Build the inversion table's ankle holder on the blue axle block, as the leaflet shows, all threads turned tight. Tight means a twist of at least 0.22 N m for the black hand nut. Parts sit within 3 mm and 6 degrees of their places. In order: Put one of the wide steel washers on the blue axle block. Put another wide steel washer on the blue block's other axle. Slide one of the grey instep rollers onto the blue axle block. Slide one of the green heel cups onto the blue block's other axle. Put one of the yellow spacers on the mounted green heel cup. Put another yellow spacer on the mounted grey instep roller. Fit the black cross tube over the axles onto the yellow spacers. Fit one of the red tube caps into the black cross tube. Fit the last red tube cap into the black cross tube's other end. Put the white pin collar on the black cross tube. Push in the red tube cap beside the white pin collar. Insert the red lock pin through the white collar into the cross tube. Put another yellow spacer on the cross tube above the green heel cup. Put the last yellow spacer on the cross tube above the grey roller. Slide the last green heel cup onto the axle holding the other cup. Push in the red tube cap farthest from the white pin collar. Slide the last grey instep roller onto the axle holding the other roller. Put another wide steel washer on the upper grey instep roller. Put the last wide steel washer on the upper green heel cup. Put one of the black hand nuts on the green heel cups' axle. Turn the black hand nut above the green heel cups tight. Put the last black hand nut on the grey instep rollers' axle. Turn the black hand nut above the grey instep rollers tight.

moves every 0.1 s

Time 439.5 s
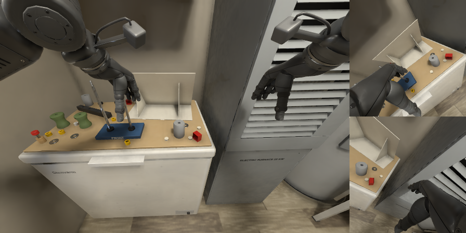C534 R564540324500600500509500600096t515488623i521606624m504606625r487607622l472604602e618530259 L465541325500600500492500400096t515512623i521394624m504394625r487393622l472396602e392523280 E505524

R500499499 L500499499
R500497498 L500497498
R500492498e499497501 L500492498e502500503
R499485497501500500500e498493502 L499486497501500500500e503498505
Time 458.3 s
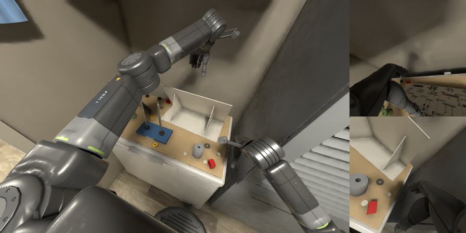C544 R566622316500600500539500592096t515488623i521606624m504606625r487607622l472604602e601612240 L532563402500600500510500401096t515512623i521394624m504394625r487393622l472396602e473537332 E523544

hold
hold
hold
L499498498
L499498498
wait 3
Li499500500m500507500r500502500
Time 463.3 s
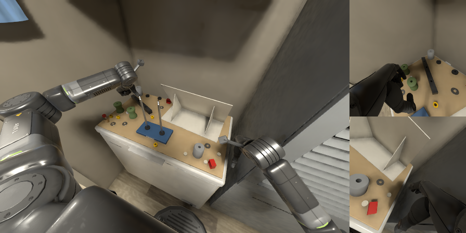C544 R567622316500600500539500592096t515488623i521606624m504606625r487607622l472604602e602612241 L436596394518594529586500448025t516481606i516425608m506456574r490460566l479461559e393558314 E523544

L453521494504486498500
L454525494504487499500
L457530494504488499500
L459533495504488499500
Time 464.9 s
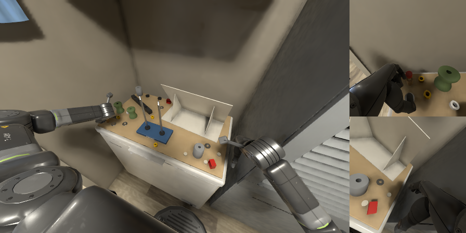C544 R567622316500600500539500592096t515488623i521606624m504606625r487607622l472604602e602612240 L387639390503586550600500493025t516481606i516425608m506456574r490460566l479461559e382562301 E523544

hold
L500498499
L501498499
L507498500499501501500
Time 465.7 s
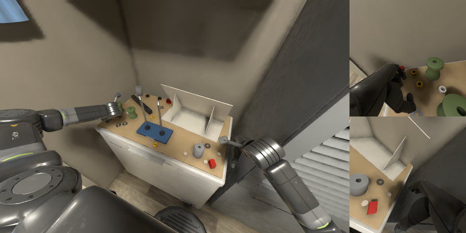C544 R567622316500600500539500592096t515488623i521606624m504606625r487607622l472604602e602612240 L397640394507589545598503480025t516481606i516425608m506456574r490460566l479461559e385564304 E523544

L521510503498516502500
L514515497500517500500
L508520493502517497500
L500520488503515496500
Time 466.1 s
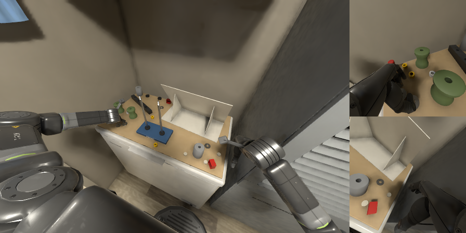C544 R567622316500600500539500592096t515488623i521606624m504606625r487607622l472604602e602612240 L403648392518589542590502457025t516481606i516425608m506456574r490460566l479461559e384565303 E523544

L493514485503513496500
L490509486502510497500
L491506489502507498500
L496503493501504499500
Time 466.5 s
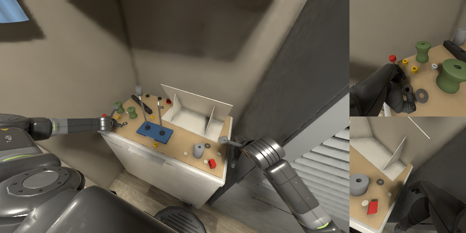C544 R567622316500600500539500592096t515488623i521606624m504606625r487607622l472604602e602612241 L400652387527587542584501445025t516481606i516425608m506456574r490460566l479461559e381563298 E523544

L499501496500502499500
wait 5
L501498500
hold
L501498500
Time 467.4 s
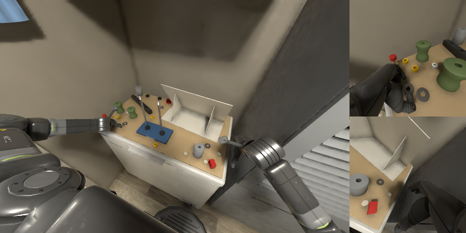C544 R567622316500600500539500592096t515488623i521606624m504606625r487607622l472604602e602612241 L400652387528587541583500444025t516481606i516425608m506456574r490460566l479461559e380563297 E523544

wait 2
L501499500
L500501501
L500503501
L500504500500500501500
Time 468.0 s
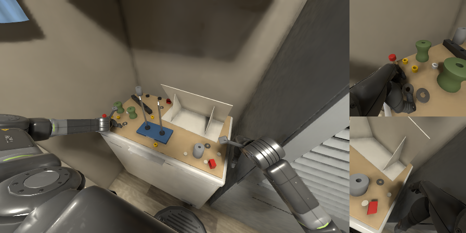C544 R567622316500600500539500592096t515488623i521606624m504606625r487607622l472604602e602612241 L399653388528587541583500444025t516481606i516425608m506456574r490460566l479461559e381563298 E523544

L501505500
L501505500
L501504499
L500503499
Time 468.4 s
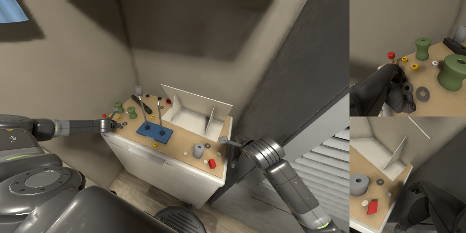C544 R567622316500600500539500592096t515488623i521606624m504606625r487607622l472604602e602612240 L399655388527587541583500444025t516481606i516425608m506456574r490460566l479461559e382565299 E523544

L500502499
L501498499
hold
hold
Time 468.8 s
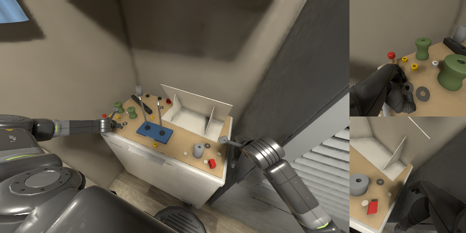C544 R567622316500600500539500592096t515488623i521606624m504606625r487607622l472604602e602612241 L399655388527587541583500444025t516481606i516425608m506456574r490460566l479461559e381565299 E523544

hold
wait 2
Lt501496500i501505500
hold
Li501505500
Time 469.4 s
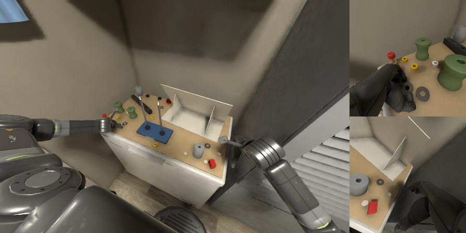C544 R567622316500600500539500592096t515488623i521606624m504606625r487607622l472604602e602612241 L399655388527587541583500444021t517479606i517429608m506456574r490460566l479461559e381565299 E523544

Lt500498500i500505500
Li500505500
Lt500497500i500505500
L500499499t500500499i500501500
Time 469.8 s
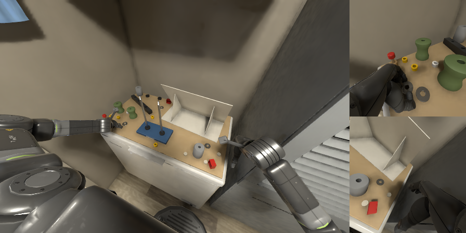C544 R567622316500600500539500592096t515488623i521606624m504606625r487607622l472604602e602612241 L399655388527587541583500444017t517477607i517433608m506456574r490460566l479461559e381565299 E523544

Lt500497499i500503498m500500499r500500499l500500499
Lt500494498i501506497m500500497r500500497l500500497
Lt500493498i501508496
Lt500492497i502510496m500500497r500500497l501500497
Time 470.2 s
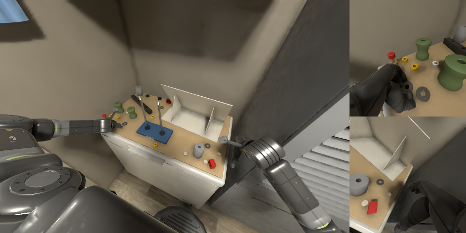C544 R567622316500600500539500592096t515488623i521606624m504606625r487607622l472604602e602612241 L399655388527587541583500444017t517476607i517432608m506456571r490460563l479461557e381564299 E523544

Lm500500497r500500497l501499498
Lm500500497l501499498
Lm500500497r500500497l500500498
hold
Lm500500497r500499497l500500498
hold
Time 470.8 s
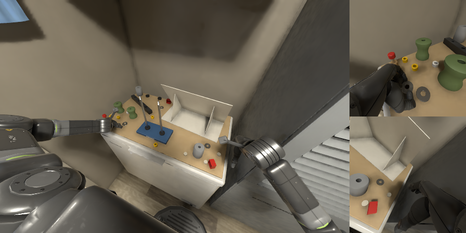C544 R567622316500600500539500592096t515488623i521606624m504606625r487607622l472604602e602612241 L399655388527587541583500444017t517476607i518432608m506456566r491460559l479460553e381564299 E523544

L501497500m500500497l500499498
L501495500m500499498r499499498
L501490501
L501483501500501500500
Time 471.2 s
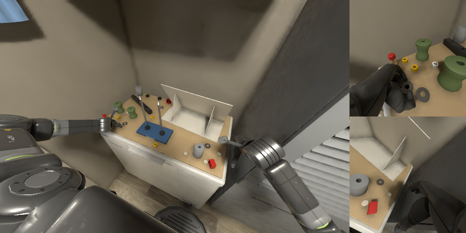C544 R567622316500600500539500592096t515488623i521606624m504606625r487607622l472604602e602612240 L399654388527587541583500444017t517476607i518432608m506456564r490459557l479459551e381564298 E523544

L501478508499504501500m500499499r500498499l500499499
L501475519497509502500
L503472527495513502500
L507469528495516501500
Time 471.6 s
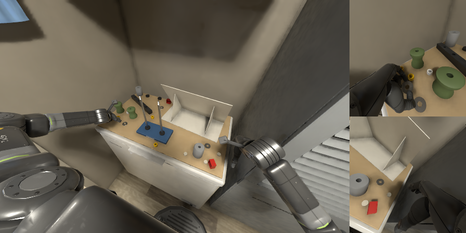C544 R567622316500600500539500592096t515488623i521606624m504606625r487607622l472604602e602612241 L400644395530589534576499435018t517476607i518432608m506455563r490457556l478458550e381561298 E523544

L512466525496518500500
L518465518496519498500
L524464511497520497500
L528464505498520496500
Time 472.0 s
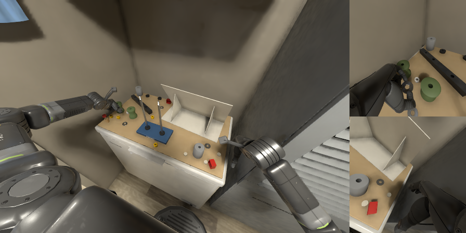C544 R567622316500600500539500592096t515488623i521606624m504606625r487607622l472604602e602612240 L407630402539590520557493418018t517476607i518432608m506455563r490457556l478458550e382560300 E523544

L530465501499519497500
L532468498499519498500
L532470496501519500500
L531472496502519501500
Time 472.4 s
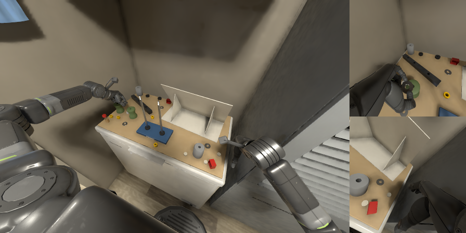C544 R567622316500600500539500592096t515488623i521606624m504606625r487607622l472604602e602612240 L420617402546589508532491406018t517476607i518432608m506455563r490457556l478458550e382558301 E523544

L529472495503519501500
L527472495504519500500
L524471494504519499500
L523471491502519498500
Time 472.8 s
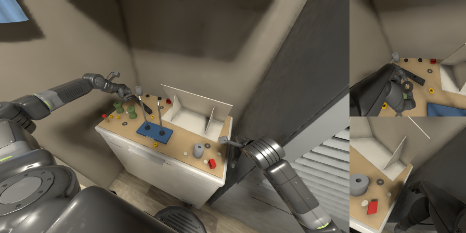C544 R567622316500600500539500592096t515488623i521606624m504606625r487607622l472604602e602612240 L431605400546589499505496400018t517476607i518432608m506455563r490457556l478458550e383558302 E523544

L523470488501519497500
L523469486499519496500
L523470483498518496500
L523472479498518497500
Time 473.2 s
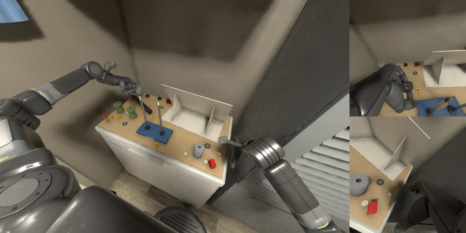C544 R567622316500600500539500592096t515488623i521606624m504606625r487607622l472604602e602612240 L441593394549586486478496403018t517476607i518432608m506455563r490457556l478458550e384557304 E523544

L521476477499517498500e502496504
L520481476500515498500e500495501
L518486475501514499500e498496498
L517491474502513500500
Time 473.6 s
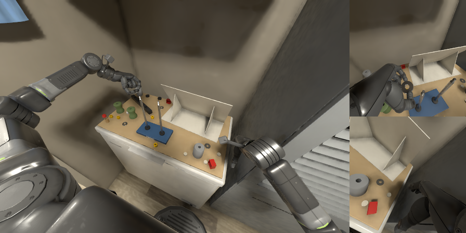C544 R567622316500600500539500592096t515488623i521606624m504606625r487607622l472604602e602612240 L448586385547585476458497409018t517476607i518432608m506455563r490457556l478458550e384556304 E523544

L515494476503511500500
L512497480503509500500
L508498487502506500500
L504499494
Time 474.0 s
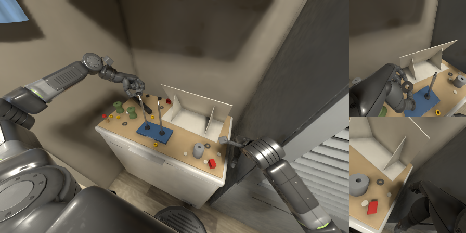C544 R567622316500600500539500592096t515488623i521606624m504606625r487607622l472604602e602612241 L453584376542586472444500417018t517476607i518432608m506455563r490457556l478458550e383555302 E523544

hold
hold
hold
L502499499
L503500499
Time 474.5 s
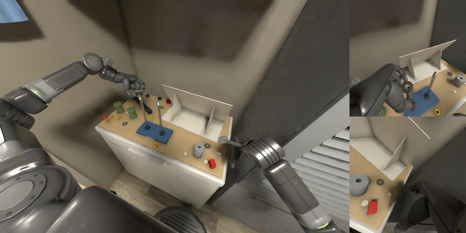C544 R567622316500600500539500592096t515488623i521606624m504606625r487607622l472604602e602612240 L454584376542586472444500417018t517476607i518432608m506455563r490457556l478458550e383555302 E523544

L503501499
L503502499501500500500
L502502499
L501503499
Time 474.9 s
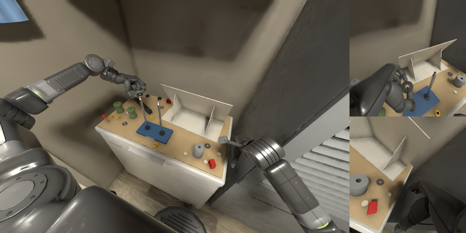C544 R567622316500600500539500592096t515488623i521606624m504606625r487607622l472604602e602612240 L455585376542586473444501417018t517476607i518432608m506455563r490457556l478458550e383555302 E523544

L501504499
L501504498
L500503498
L500504499
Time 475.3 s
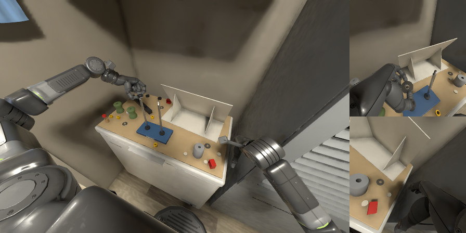C544 R567622316500600500539500592096t515488623i521606624m504606625r487607622l472604602e602612240 L455588376542586473444501417018t517476607i518432608m506455563r490457556l478458550e383556302 E523544

L501504499
L501504499
L501504499
L501504499
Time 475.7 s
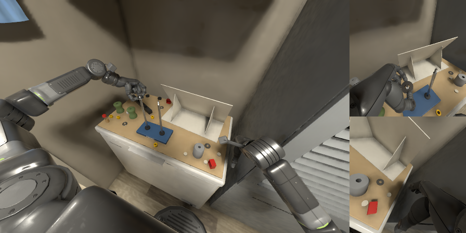C544 R567622316500600500539500592096t515488623i521606624m504606625r487607622l472604602e602612240 L455590376542586473444501417018t517476607i518432608m506455563r490457556l478458550e383556302 E523544

L501504499
L501503499
L501503499
L501498499
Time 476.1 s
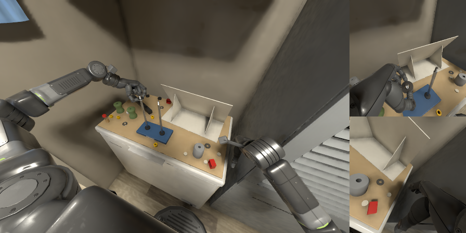C544 R567622316500600500539500592096t515488623i521606624m504606625r487607622l472604602e602612241 L455591376542586473444501417018t518476607i518432608m506455563r490457556l478458550e383556302 E523544

L501498499
hold
hold
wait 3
L500498499500500501500t498492496
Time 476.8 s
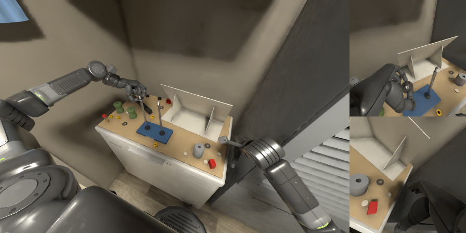C544 R567622316500600500539500592096t515488623i521606624m504606625r487607622l472604602e602612240 L455591376542586473444501417018t518476607i518432608m506455563r490457556l478458550e383556302 E523544

L500499498
hold
L501501499
L501502499
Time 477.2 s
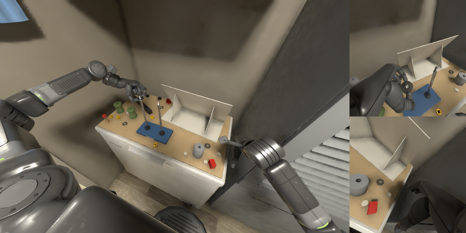C544 R567622316500600500539500592096t515488623i521606624m504606625r487607622l472604602e602612241 L454591376542587473444501417017t516476607i518432608m506455563r490457556l478458550e383556302 E523544

L501502499
hold
hold
hold
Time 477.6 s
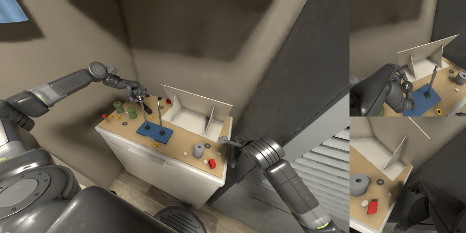C544 R567622316500600500539500592096t515488623i521606624m504606625r487607622l472604602e602612241 L455592376542587473444500417017t516476607i518432608m506455563r490457556l478458550e383556302 E523544

L500509499
L500520499
L501529499
L501534500
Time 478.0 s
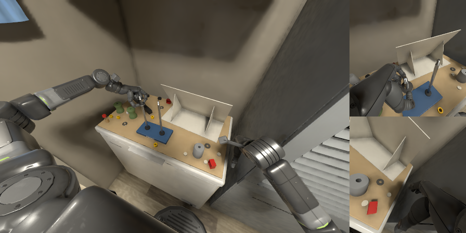C544 R567622316500600500539500592096t515488623i521606624m504606625r487607622l472604602e602612241 L454602376542587472444500417017t516476607i518432608m506455563r490457556l478458550e382557302 E523544

L501537500
L500538499
L501537499
L501537499t501493496i501510496
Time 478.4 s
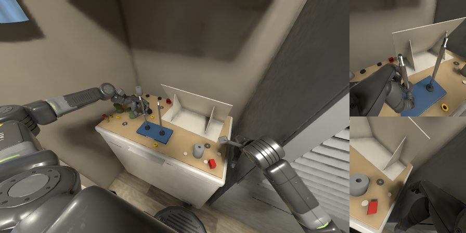C544 R567622316500600500539500592096t515488623i521606624m504606625r487607622l472604602e602612241 L455618376542587472444500417017t516476607i518432608m506455563r490457556l478458550e384561303 E523544

L501537499
L500536499
L501537499
L501537499
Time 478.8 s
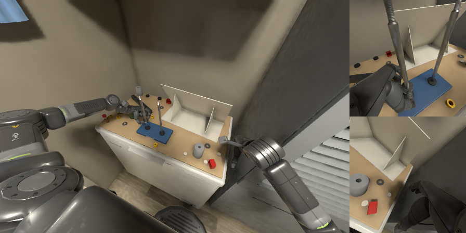C544 R567622316500600500539500592096t515488623i521606624m504606625r487607622l472604602e602612241 L455634376542587472444500417017t517476607i517432609m506455563r490457556l478458550e386566305 E523544

L501535499e508512507
L500532499
L500524499501499501500
L501516499
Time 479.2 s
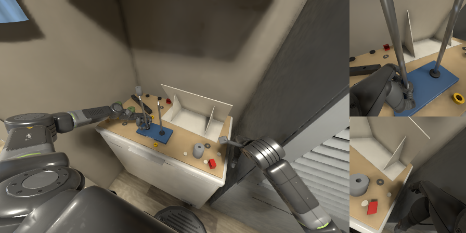C544 R567622316500600500539500592096t515488623i521606624m504606625r487607622l472604602e602612240 L454647376541587473445501417017t517476607i517432609m506455563r490457556l478458550e389571307 E523544

L501506499
L501501499
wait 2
Lt500496499i501505498
Lt500499500i500501500
